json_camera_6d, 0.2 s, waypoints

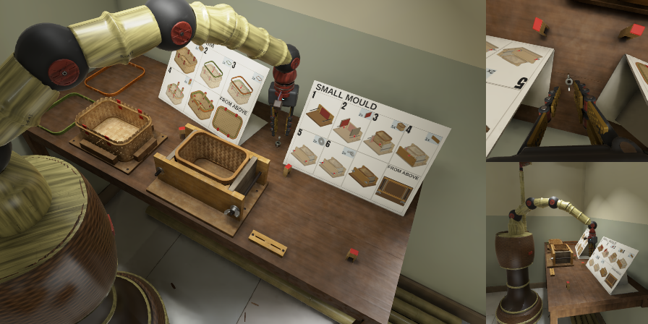R 135 -117 1197, 3 68 73, -96 -17 20, 31. Base. Camera 869, 6 -66 -75
{"arm": {"position": [0.135, -0.117, 1.197], "rotation": [-0.265, 0.712, -0.650, -0.964, -0.175, 0.201], "gripper": 0.031}, "base": [0.000, 0.000, 0.000]}

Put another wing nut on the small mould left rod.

{"arm": {"position": [0.130, -0.101, 1.207], "rotation": [-0.256, 0.713, -0.653, -0.966, -0.168, 0.195], "gripper": 0.031}, "base": [0.000, 0.000, 0.000]}
